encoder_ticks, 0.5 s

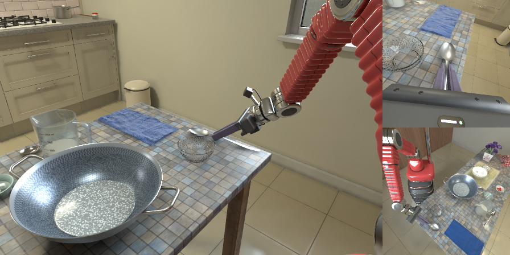R joints 6 42 104 85 43 46, 690 112 799, 43 63 -64, 83 -56 0, 8. Camera -137 341 1290, 87 -14 -47, -15 -99 2
2119,2529,3228,3013,2533,2576,8

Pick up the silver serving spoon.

2123,2456,3242,2903,2567,2682,0
